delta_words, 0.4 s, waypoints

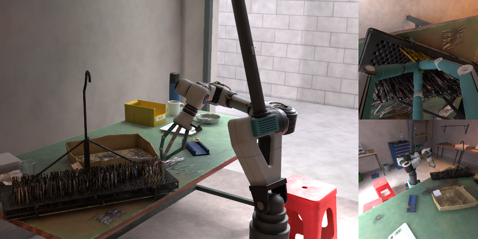R -52 672 1836, -47 84 -25, -80 -53 -27, 2, tips 0 -5 199, 8 4 199, -7 3 199. Base. Camera 843, 0 27 96, 100 -1 0

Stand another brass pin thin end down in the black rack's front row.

R left 5 down 6 near 1 close 2t500501500i497499500m503499499 B500500500
